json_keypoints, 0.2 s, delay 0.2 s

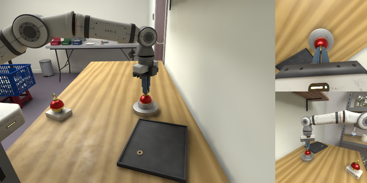R 745 262 975, 1 0 -100, 56 83 1, 4. Camera 803 -369 1272, -13 89 -43, 99 14 -1
{"arm": {"points": [743.5, 262.1, 1094.9, 737.9, 252.4, 974.8, 751.3, 272.1, 975.0]}}

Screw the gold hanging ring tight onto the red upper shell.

{"arm": {"points": [743.4, 262.4, 1088.4, 733.1, 262.8, 968.5, 753.0, 263.4, 968.4]}}
